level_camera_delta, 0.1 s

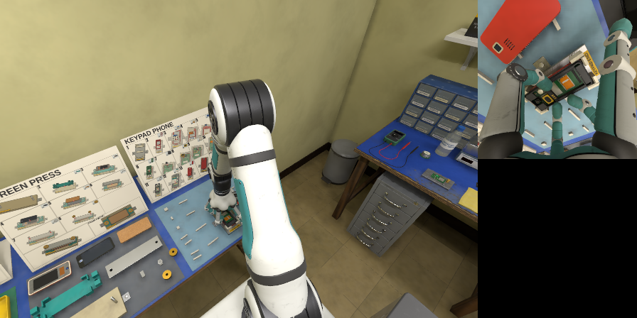R -60 818 541, 0 100 0, -79 0 -62, 35, tips 0 -26 132, 106 -34 135, 15 20 132, -15 20 132, -107 -35 134. Base. Camera 849, 0 69 73, 100 0 0

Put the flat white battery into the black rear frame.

R500484500500500500509t500496501i504499496m502504501r497504501l495498495 B500500500
